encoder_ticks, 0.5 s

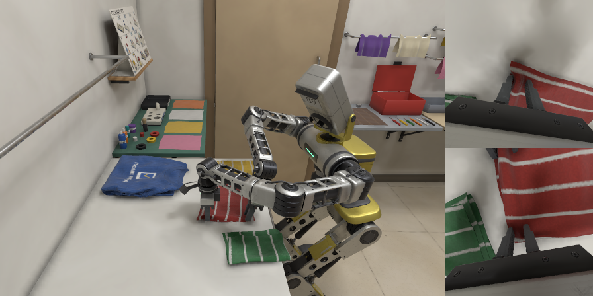R joints 112 -13 -105 83 100 -75 100, 391 136 796, 24 -2 -97, -13 -99 -1, 21. L joints 98 22 -97 70 99 -88 40, 540 110 794, 0 -2 -100, -13 -99 2, 27. Torso joints 216. Base. Camera 632 927 1526, -15 -87 -48, -99 16 2
3317,1903,848,2988,3186,1190,3190,21,3158,2296,948,2844,3170,1049,2504,27,216,0,0,2048

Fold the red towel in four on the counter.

3315,1906,844,2993,3185,1189,3190,14,3154,2285,948,2839,3170,1050,2512,16,216,0,0,2048
